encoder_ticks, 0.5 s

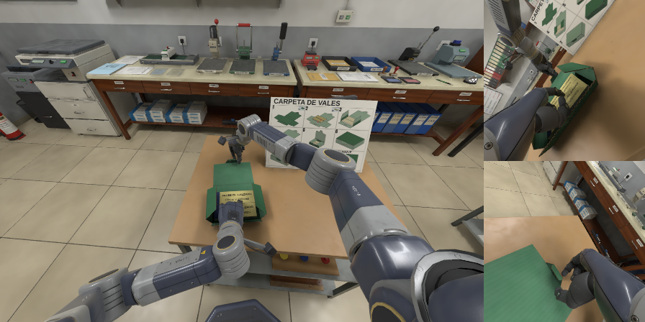R joints 7 76 -80 33 71 -56 6, 697 -73 18, -15 -6 -99, 92 36 -16, 14, tips 15 26 124, 15 67 125, 6 43 74, -10 40 66, -21 39 59. L joints 18 32 -94 108 -21 -91 56, 411 -20 8, 33 17 -93, -92 29 -27, 0, tips 33 -78 94, 28 -111 121, 5 -40 64, -10 -38 59, -22 -38 54. Torso joints 501. Base. Camera 114 -12 585, 70 -10 -70, -14 -99 0
2123,2917,1141,2422,2861,1407,2111,14,15,26,124,15,67,125,6,43,74,-10,40,66,-21,39,59,2258,2410,981,3281,1808,1009,2688,0,33,-78,94,28,-111,121,5,-40,64,-10,-38,59,-22,-38,54,501,0,0,2048

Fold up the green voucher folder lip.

2122,2918,1142,2419,2862,1407,2109,4,15,33,124,16,60,125,6,43,73,-10,41,66,-22,39,58,2255,2411,987,3278,1817,1008,2683,0,33,-78,94,29,-108,122,5,-40,64,-10,-38,59,-22,-38,54,501,0,0,2048
